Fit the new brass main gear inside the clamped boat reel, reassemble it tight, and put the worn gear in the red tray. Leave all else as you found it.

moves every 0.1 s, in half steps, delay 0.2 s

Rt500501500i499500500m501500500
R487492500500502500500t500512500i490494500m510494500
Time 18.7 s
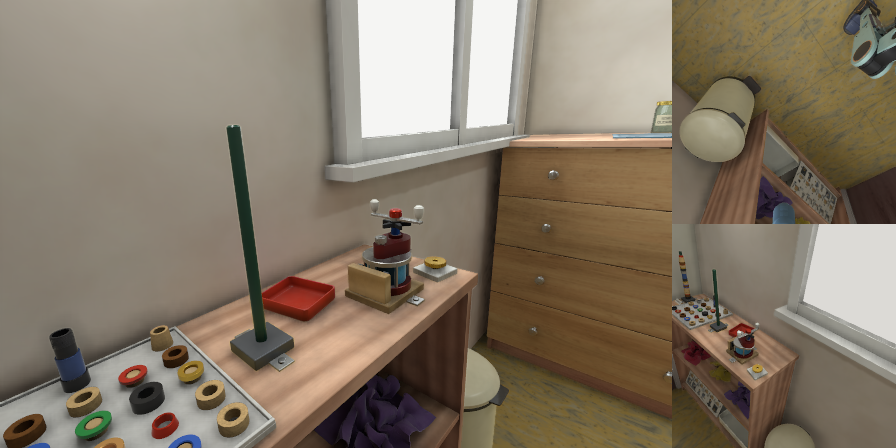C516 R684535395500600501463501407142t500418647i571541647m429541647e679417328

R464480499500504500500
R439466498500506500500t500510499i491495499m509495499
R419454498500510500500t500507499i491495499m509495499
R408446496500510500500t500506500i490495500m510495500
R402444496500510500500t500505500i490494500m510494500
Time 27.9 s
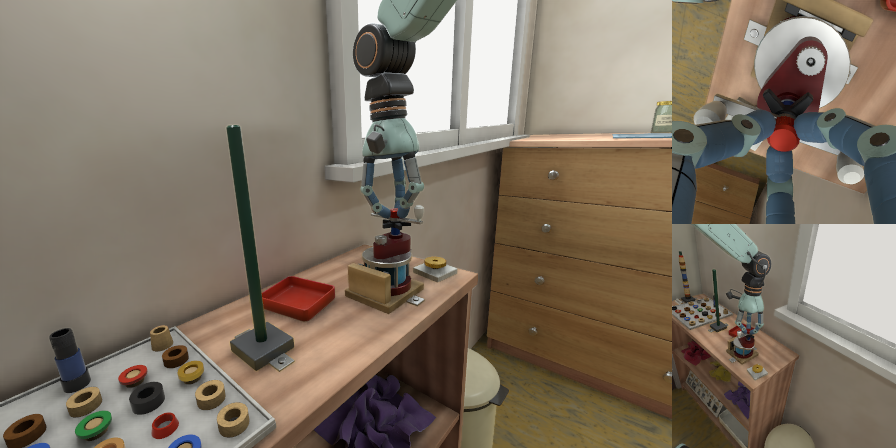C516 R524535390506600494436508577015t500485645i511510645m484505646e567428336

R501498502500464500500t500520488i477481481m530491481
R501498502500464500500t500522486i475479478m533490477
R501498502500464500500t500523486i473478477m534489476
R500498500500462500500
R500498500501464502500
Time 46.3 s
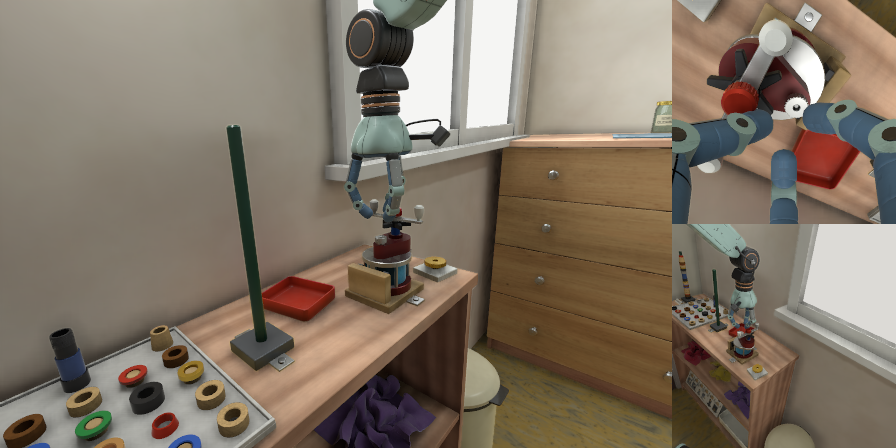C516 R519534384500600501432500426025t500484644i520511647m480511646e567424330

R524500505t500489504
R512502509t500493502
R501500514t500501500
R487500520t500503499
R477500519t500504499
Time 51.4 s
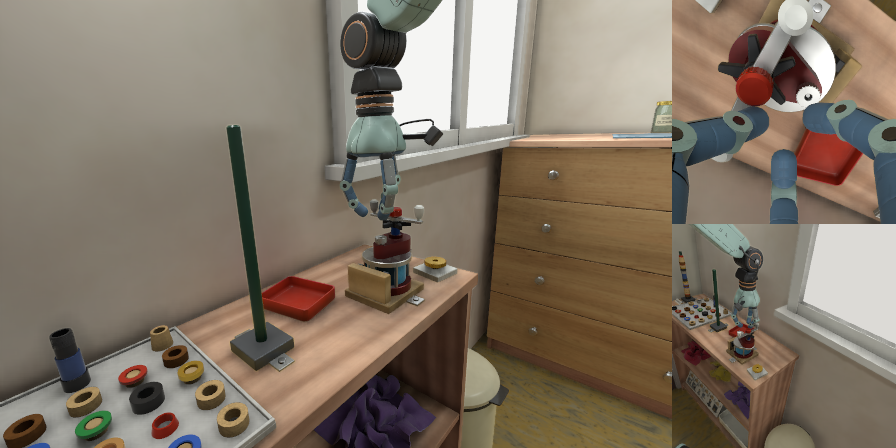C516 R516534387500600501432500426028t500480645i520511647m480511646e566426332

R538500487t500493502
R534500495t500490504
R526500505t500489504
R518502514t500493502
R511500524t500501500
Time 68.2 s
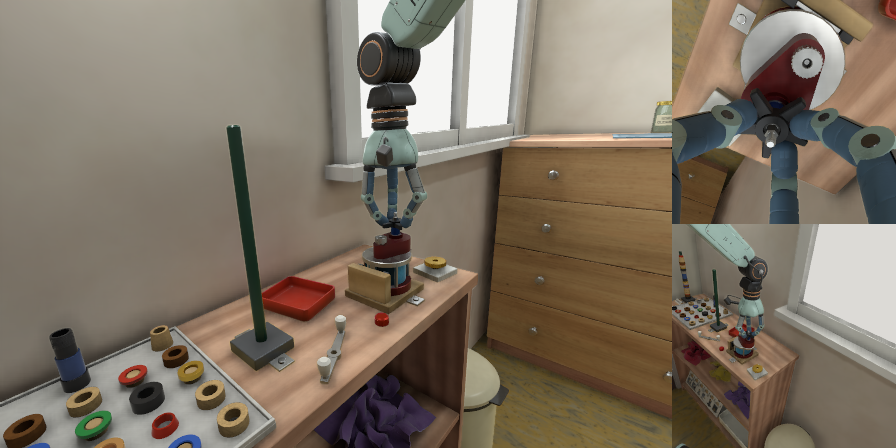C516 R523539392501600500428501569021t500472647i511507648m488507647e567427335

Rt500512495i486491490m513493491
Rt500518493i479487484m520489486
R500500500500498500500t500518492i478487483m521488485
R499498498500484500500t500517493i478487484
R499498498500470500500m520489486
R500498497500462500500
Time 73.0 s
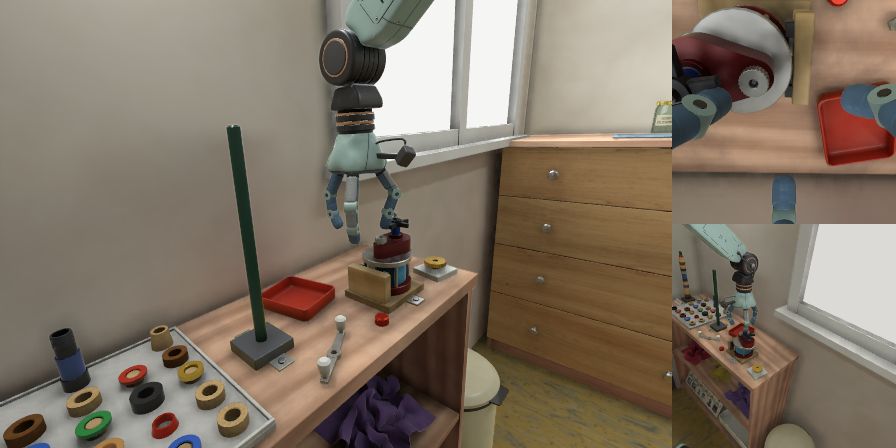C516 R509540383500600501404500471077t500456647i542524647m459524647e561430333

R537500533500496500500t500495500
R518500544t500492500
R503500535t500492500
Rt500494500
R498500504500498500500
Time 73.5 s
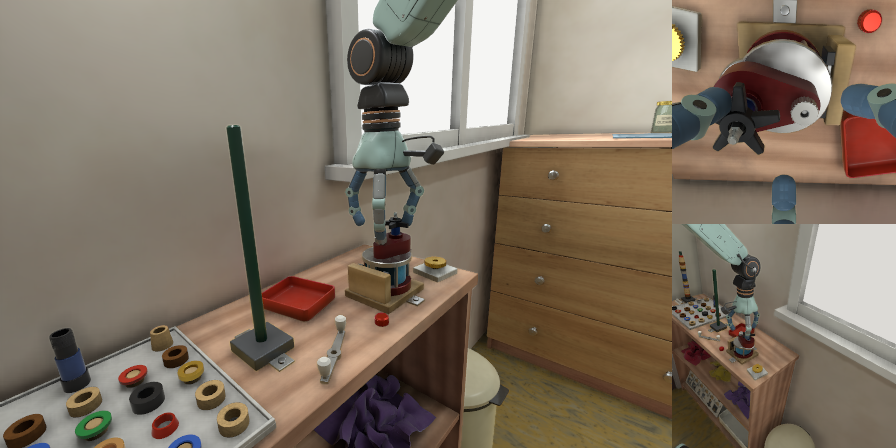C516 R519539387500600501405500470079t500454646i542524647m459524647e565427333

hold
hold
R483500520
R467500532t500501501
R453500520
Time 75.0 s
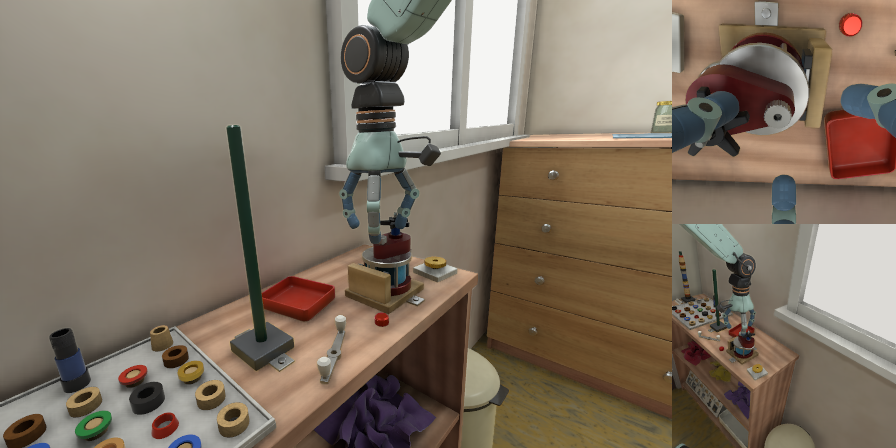C516 R517539383500600501405500469075t500460646i542524647m459524647e565426331

R463500547t500494500
R450500520t500497500
R448500491
R462500466t500503500
R483500450t500505500
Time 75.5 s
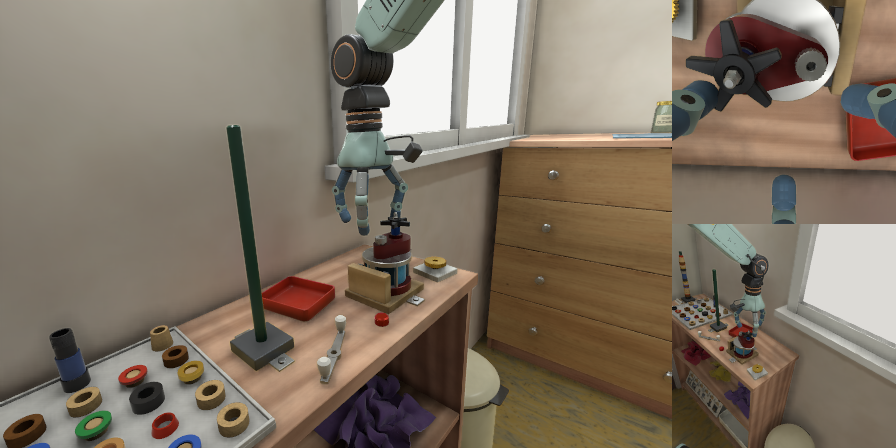C516 R511539392500600500405500469084t500446647i542524647m459524647e562431337

R513500448t500507500
R538500457t500505500
R549498486t500502500
R550500513
R535500537t500499500
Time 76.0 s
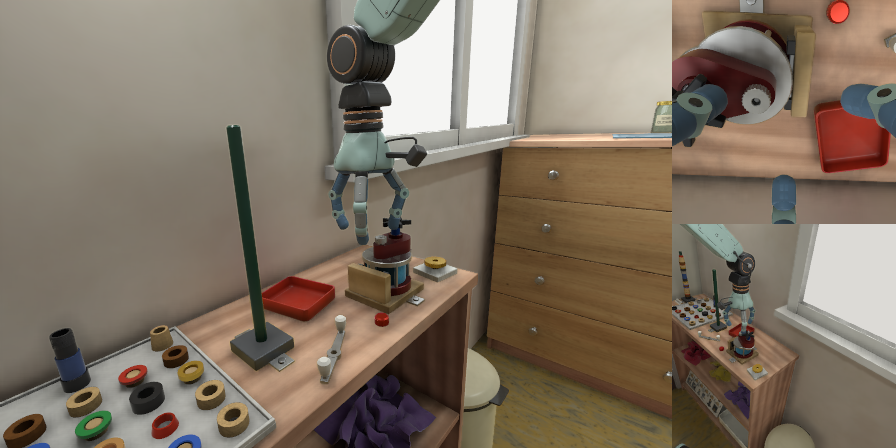C516 R512539381500600501405500469080t500453647i542524647m459524647e563428331

R513500550
R484500549
R463500537
R452500513
R450500487
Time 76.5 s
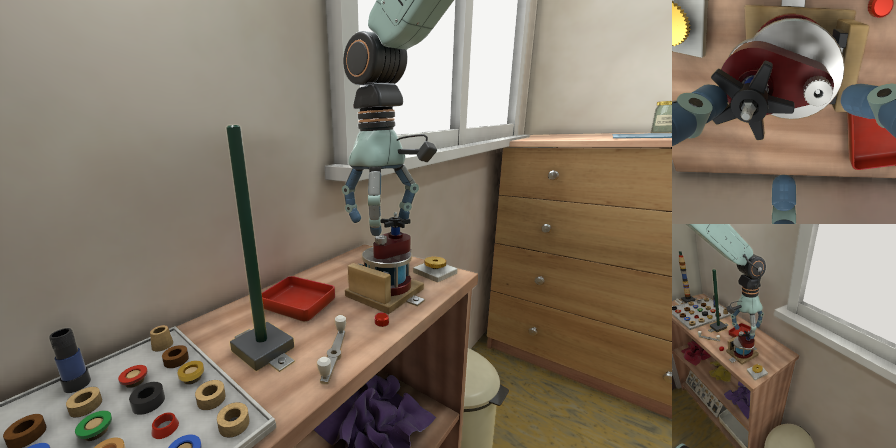C516 R516539391500600500405500469080t500452647i542524647m459524647e564429335

R465500463
R487500450
R516500451
R537498463
R549498489
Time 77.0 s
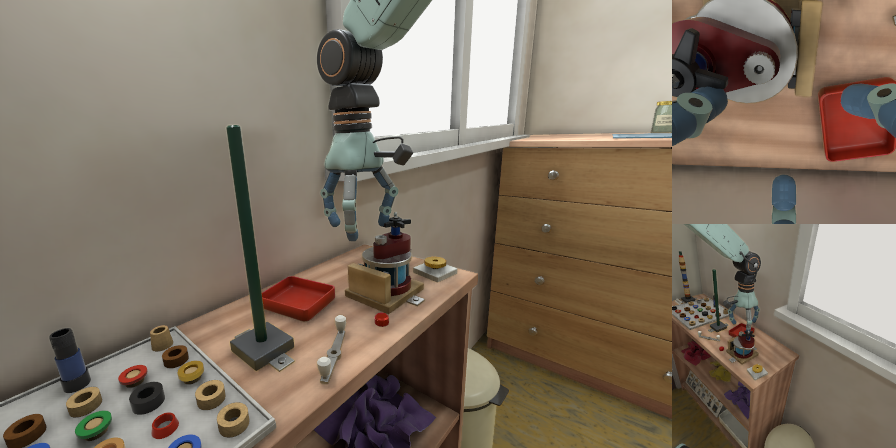C516 R508539384500600501405500469080t500452647i542524647m459524647e560431334

R550500513
R532500536
R513500548499502498500
R509500536499508498500
R518498517500516500500
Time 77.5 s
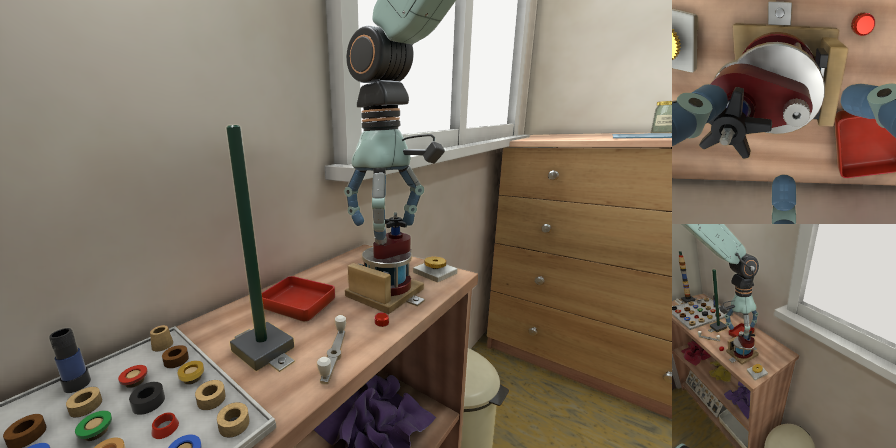C516 R518539386500600501405500469080t500452647i542524647m459524647e566426332

R525496507503518500500
R522496506502516499500t500506500i495497500m505497500
R510498503500510500500t500512500i490494500m510494500
R498500501t500512500i490494500m510494500
Rt500511500i489494500m510494500
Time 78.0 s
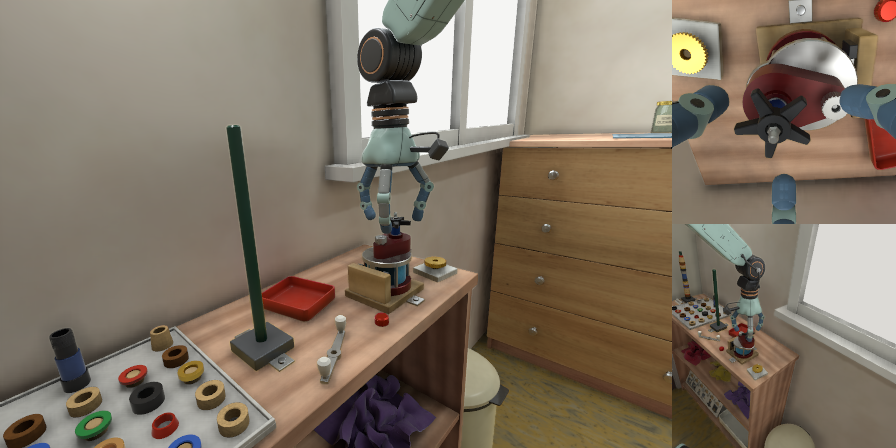C516 R523538390501600501402501482075t500455647i540523647m461523647e567426334

R497500500t500504499i495498499m504498499
Rt500503500i496498500m504498500
Rt500503499i496498499m504498499
R500500500500498500500t500502500i499499500m502499500
R500500497500486500500t500504499i494496499m505497499
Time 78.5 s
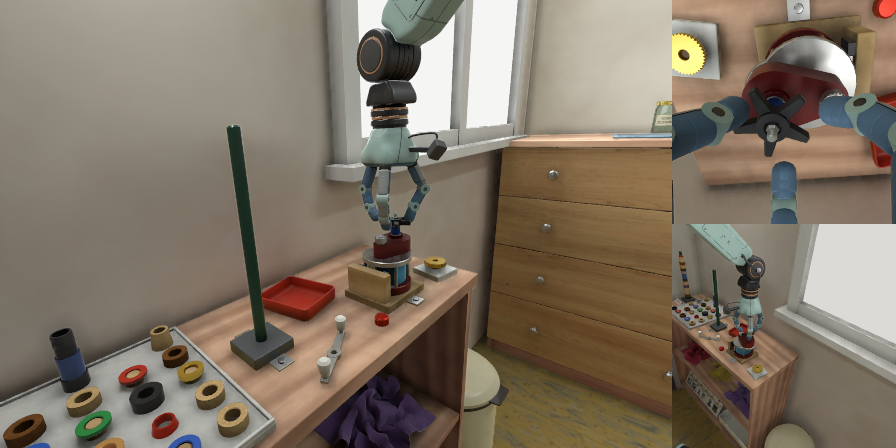C516 R522538390500600501402500482050t500467646i528517646m471517646e567426334

R500500497500476500500t500500501i500499500m500500501
R500500497500480500500i501500501
hold
Rt500499500
Rt500506500i495498500m505497500
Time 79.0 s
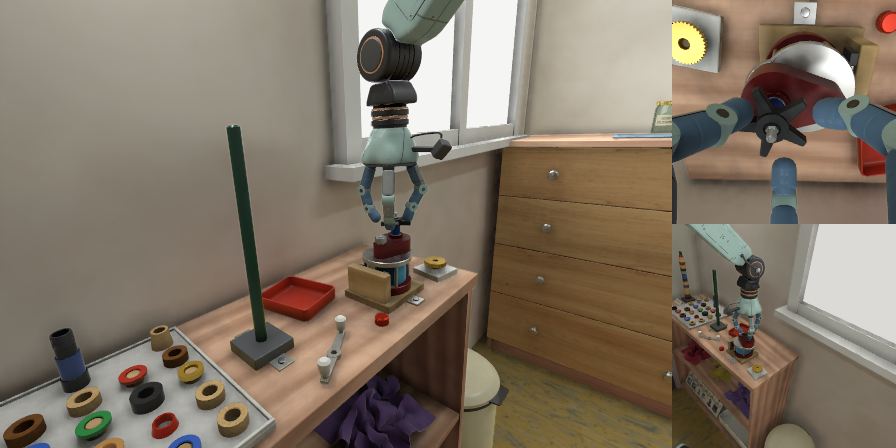C516 R522538390500600501405500470045t500469647i526515647m473515647e567426334

Ri495497500
Ri495497500m505497500
Rt500501500i495497500m505497500
Ri495497500m505497500
Ri495497500m505497500
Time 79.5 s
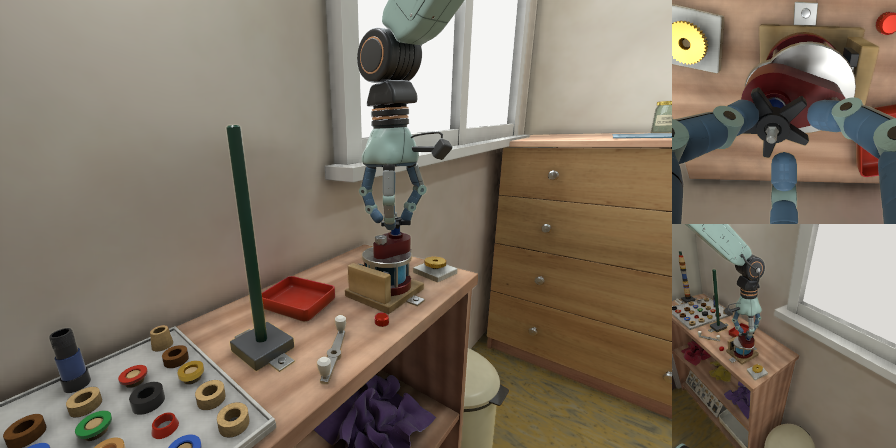C516 R523538390500600501405500470036t500473647i522513647m478513647e567426334

Rt500500499i495497499m505497499
Ri495497499m505497499
Ri495497500m505497500
Ri496498500
Ri496498500m504498500
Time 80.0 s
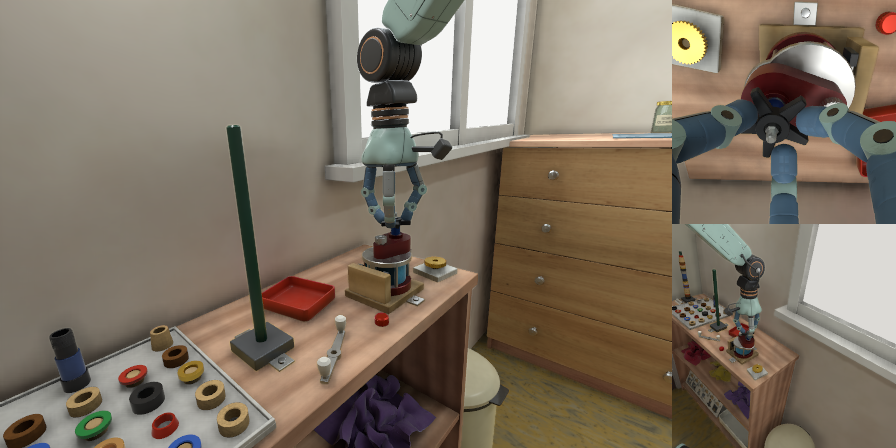C516 R522538390500600501405500470025t500472647i515508646m485509646e567426334

Ri495497500m505497500
Rm505497500
Ri499499499m501499499
Rt500506498i493496495m507496495
Rt500511496i487493491m512493491
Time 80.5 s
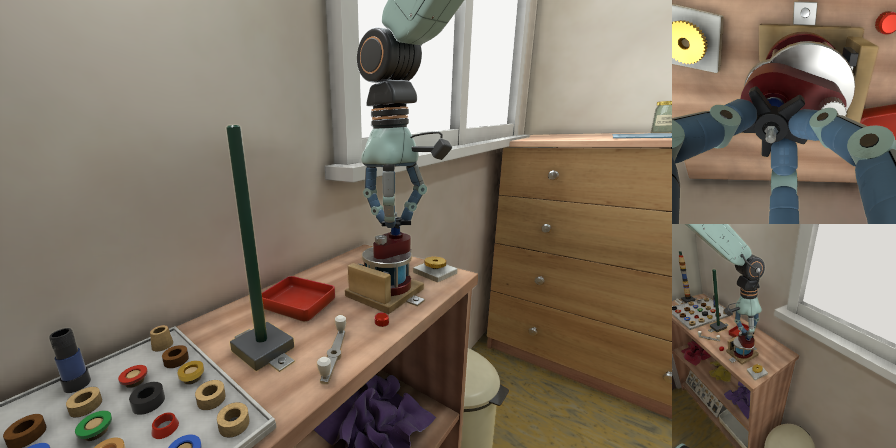C516 R522538390500600501405500470020t500472647i511506648m489506648e567426334

Rt500514495i484491490m516491490
hold
hold
R500498500500494500500
R500496500500488500500
R500496500500486500500
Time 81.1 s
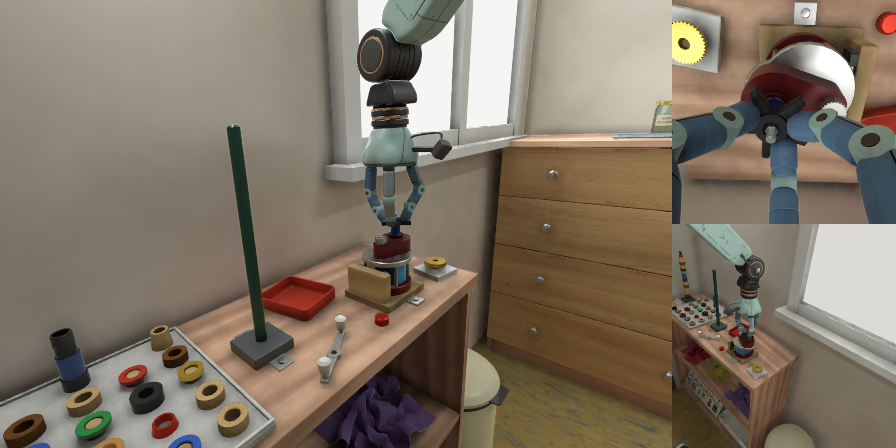C516 R522538390500600501405500470016t500474646i510505646m491505646e567426334

R502496499500488500500
R502492499500492500500
R500484500
R500474500
R500468500
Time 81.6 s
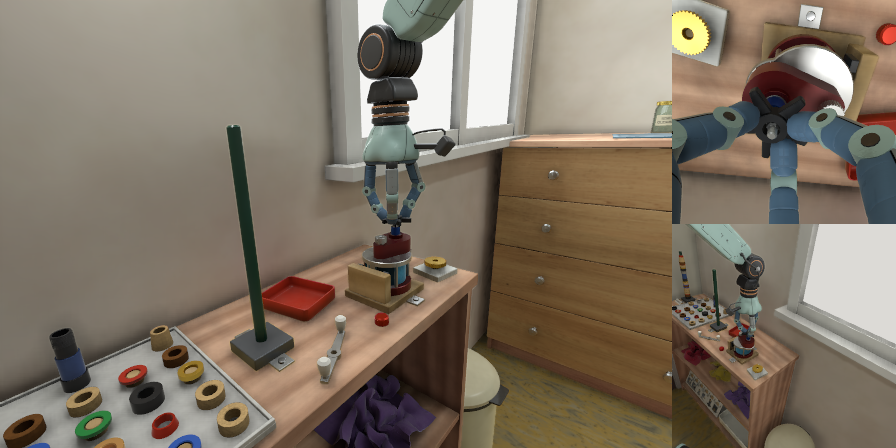C516 R523537390500600501408500460016t500474646i510505646m491505646e567426333

R500478500
R500492500
hold
hold
R494494492500490500500
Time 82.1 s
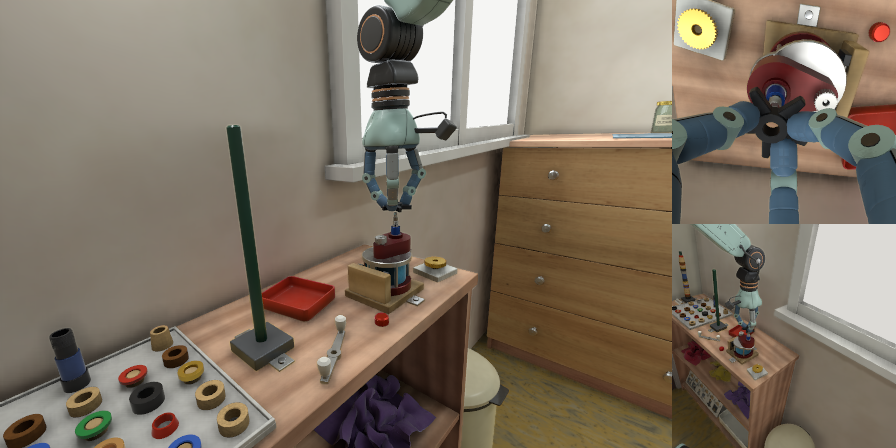C516 R523531390500600501408500460016t500474646i510505646m491505646e569424331

R484488482500478500500
R471496467500458500500
R457512455500440500500
R449530445500428500500
R446544441498420501500
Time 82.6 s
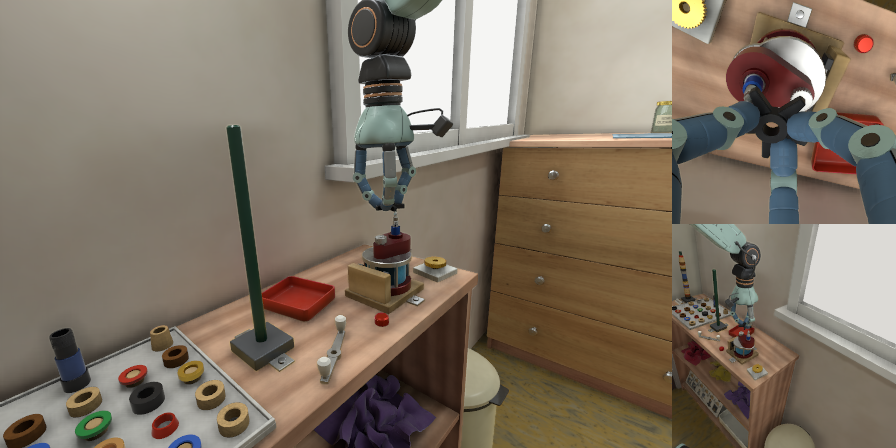C516 R518531384500600501420501440016t500474646i510505646m491505646e568423329

R447556442498422501500
R452566446500428500500
R456576451500436500500
R462580459498446501500
R474582472500460503500
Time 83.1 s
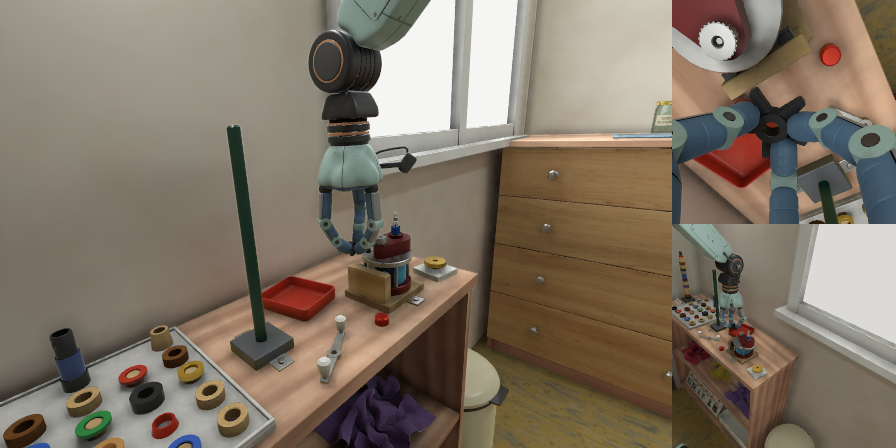C516 R504545369500600501478501402016t500474646i510505646m491505646e560428327

R483580480501474502500
R492562489500488500500
R496542495500496500500
R500526500
R501520502
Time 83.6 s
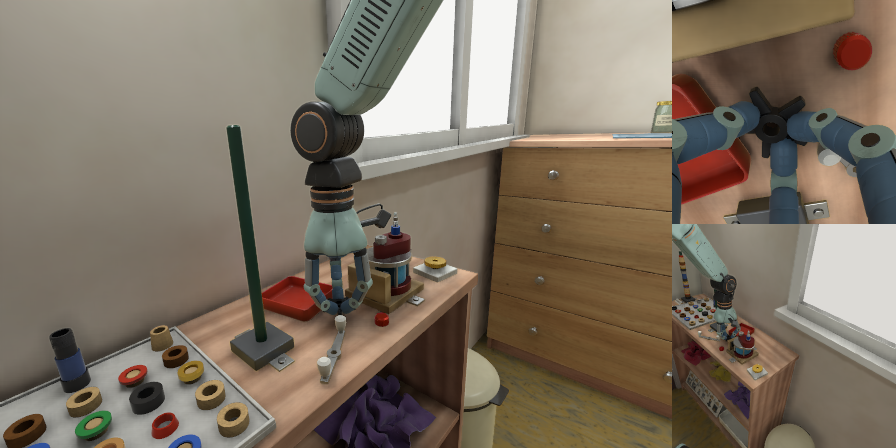C516 R498565363500600500505500400016t500474646i510505646m491505646e549438330

hold
R500502500
hold
hold
Rt500506498i492496496m508496496
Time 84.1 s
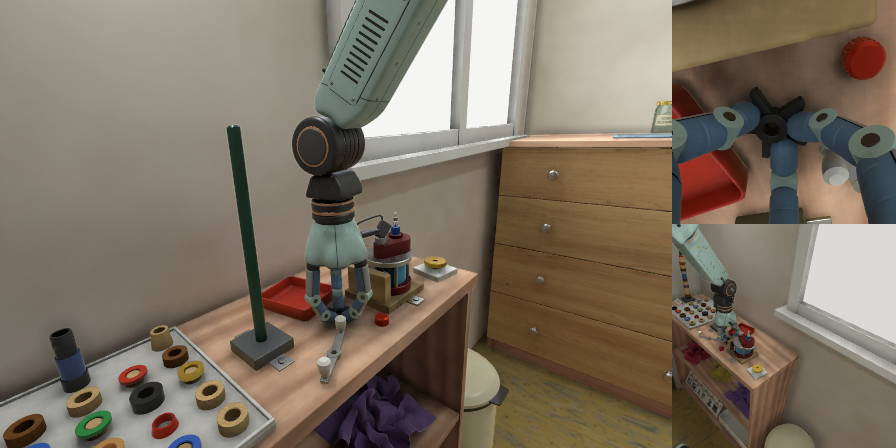C516 R498568363500600501505501400016t500474646i510505646m491505646e547441331

Rt500500501i499500500m501500500
Rt500498500i502501500m498501500
R500502500t500496500i503502500m497502500
Rt500490499i514508499m486508499
Rt500488500i518510500m482510500
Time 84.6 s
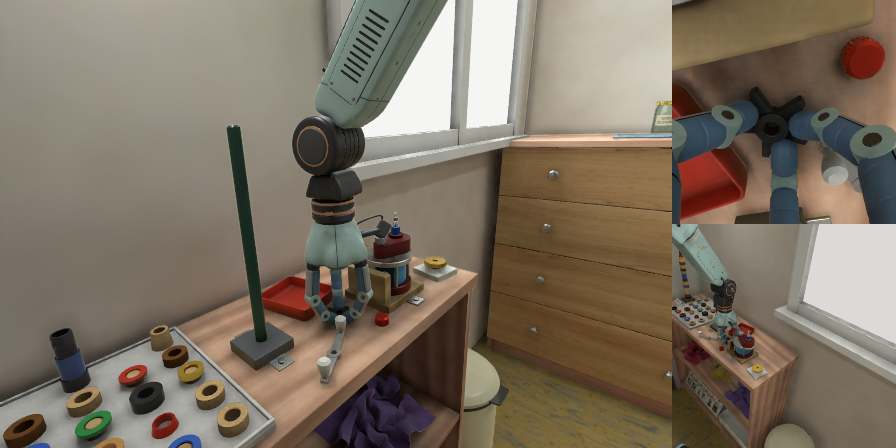C516 R498568363500600501505501400020t500472647i511506646m489507646e547441331

Rt500493500i514508500m483509500
Rt500501501i506503501m492505501
R501488502t500507500m496502500
R501468502500502500500t500507500
R508442507500512500500m501499500
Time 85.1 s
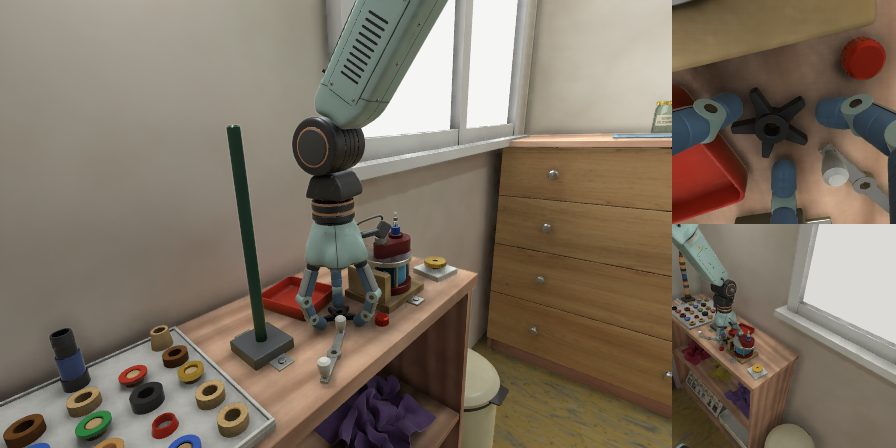C516 R498568363500600501505501400051t500463647i527515646m472516646e547441331

R516420518500526500500m502499501
R527412530500544500500t500510500i495498500m509495501
R537414540500560500500m510495500
R546424548500572500500t500505500i495497500m505497500
R551432555500580500500t500503500i495497500m504498500
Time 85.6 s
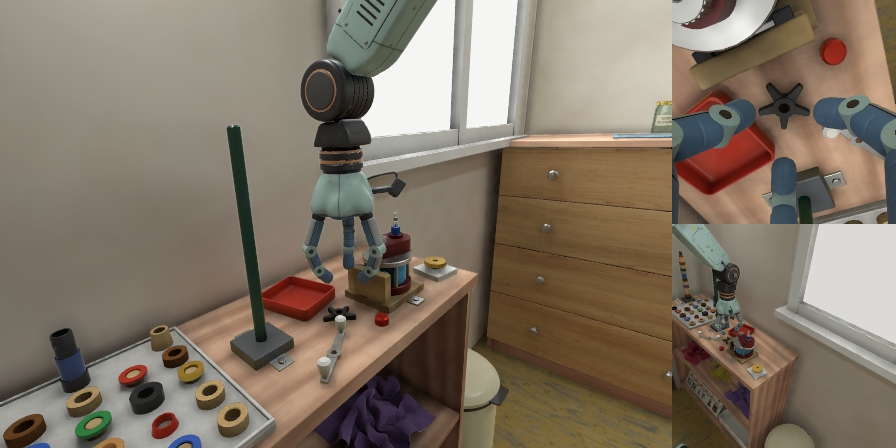C516 R503550368500600501480501402039t500474647i525514647m476514647e555432328

R552442556499584498500i498499499m502499499
R552452556499586498500t500505498i495497497m507496497
R551464555502582499500t500502499i497498499m503498499
R548478551502576499500t500505498i493496498m506496498
R538494541500562500500t500507497i490494496m509495496
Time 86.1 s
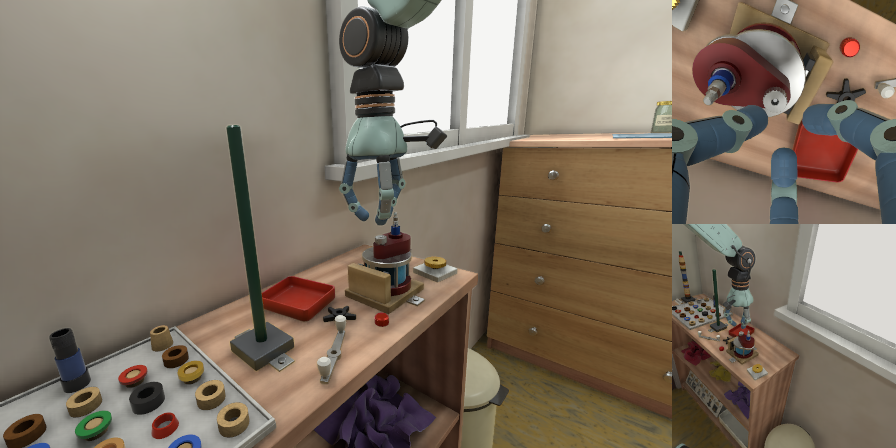C516 R517533383500600500418500443024t500480646i518511645m483510645e566424329

R523512525499540498500t500497501i503501501m498501501
R511526512500520497500i505503503m494503503
R504536505t500494503
R500540500
R500540500m499501500
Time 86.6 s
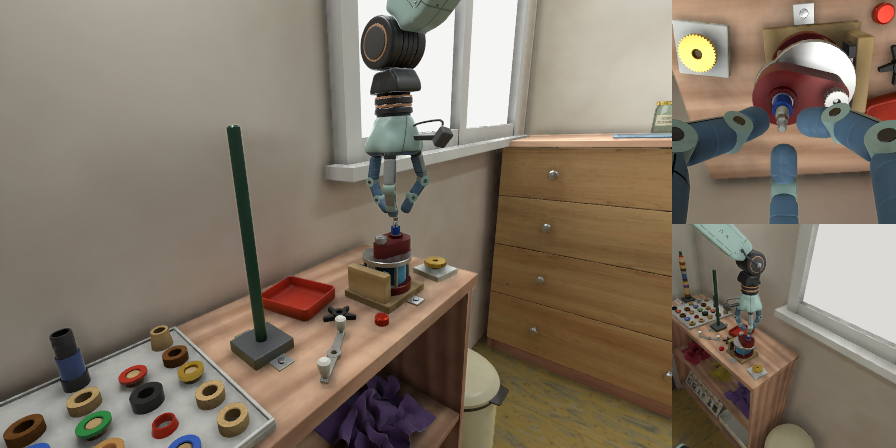C516 R524535390501600500402501481023t500480646i517510646m484509646e569425332

R500530500
R500514500
hold
hold
R502500499
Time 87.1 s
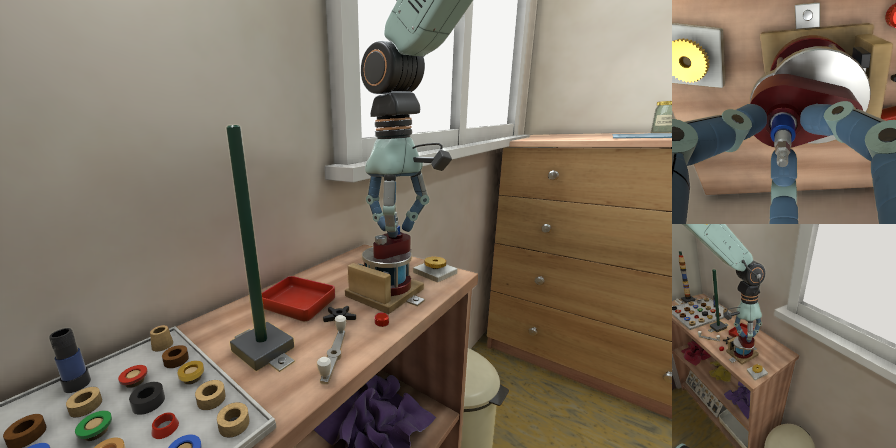C516 R524542391501600501402501480026t500479647i518510647m482510646e566428335

Rt500506500i495497500m504498500
hold
Rt500506500i495497500m504498500
Rt500506500i495497500m504497500
Rt500506500i495497500m504498500
Rt500501499i499499499m504497500
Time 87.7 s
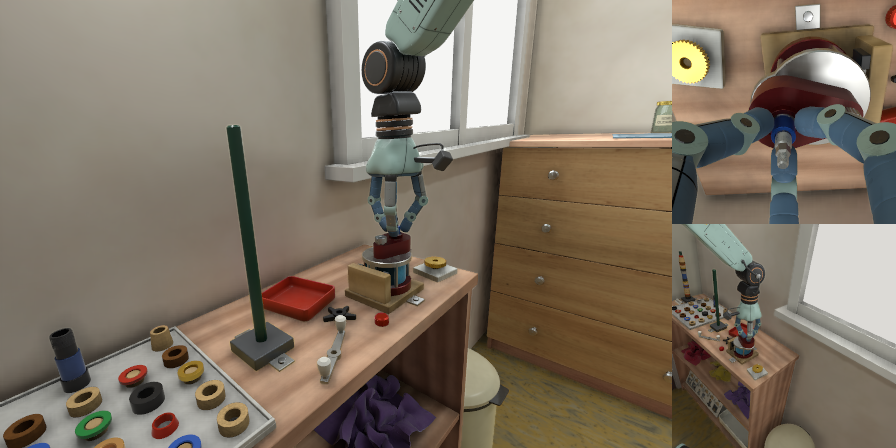C516 R524542390501600501402501480017t500484647i514508647m485509647e566427335

R499500498t500503498i496498497m503498498
Rt500507496i492495495m507496496
Rt500510495i489494494m509495494
R500500500t500508497i492495496m508496496
hold
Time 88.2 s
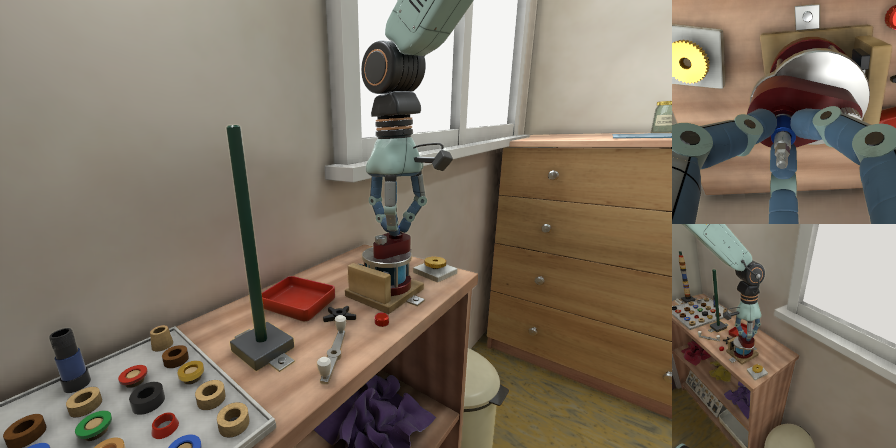C516 R524542390501600501402501480012t500486647i512507647m487507647e566427335

hold
Rm507496496
R500494500
R500486500
R500474500
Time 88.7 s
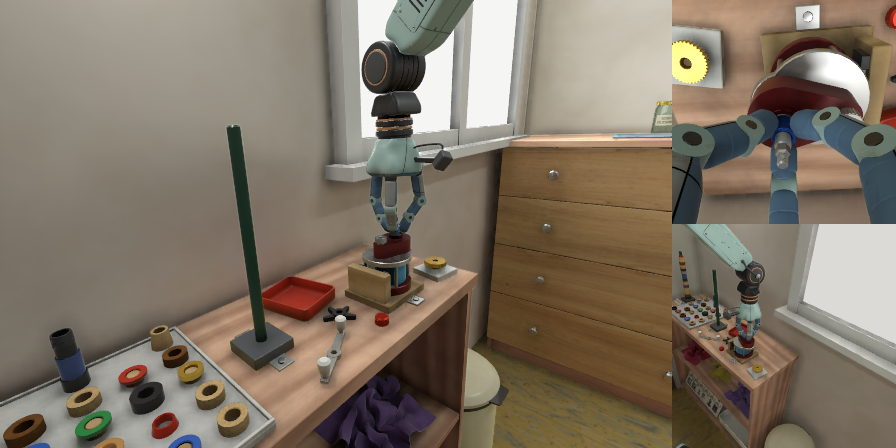C516 R525542390501600501402501480011t500487647i512507647m488507646e566427335

R500462500
R500456500
R500460500
R500476500
hold
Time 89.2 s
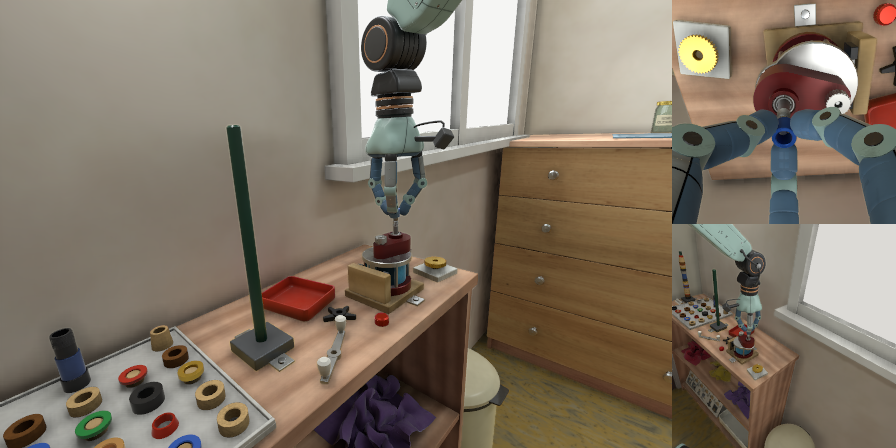C516 R525533390501600501402501480011t500487647i512507647m488507646e569425332

hold
hold
R494500485500502500500
R485500466500506500500
R475508443500512500500
R469522428500514500500
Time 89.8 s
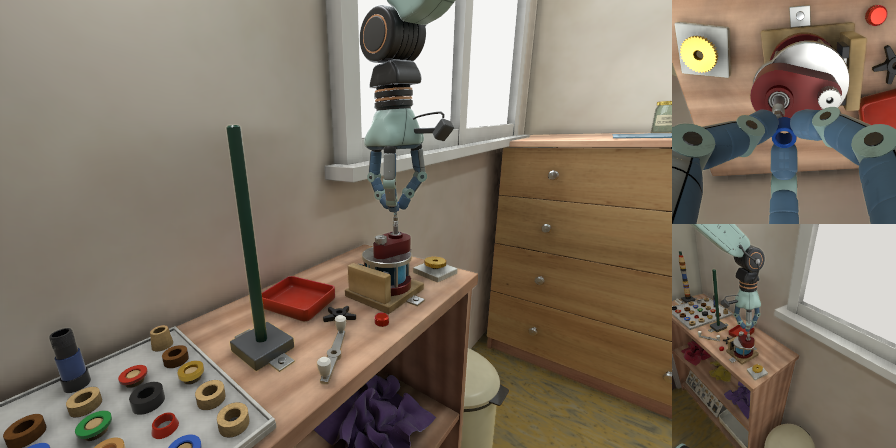C516 R524532388501600501402501482011t500487647i512507647m488507646e570423331

R466534421500516500500
R466542418500516500500
R469550421498516501500
R471558427498514501500t500508496i491494496m508495496
R471568434498512501500t500509495i490493495m509494495
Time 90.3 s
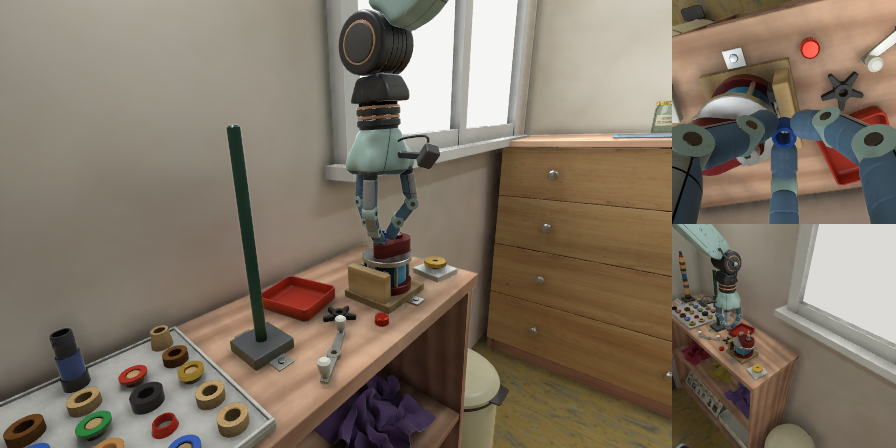C516 R515539368501600501400501495011t500487647i512507647m488507646e567422324

R475574443500510500500t500510495i489493494m510493494
R482578459500508500500
R490576473498506501500
R494560485
R498540494
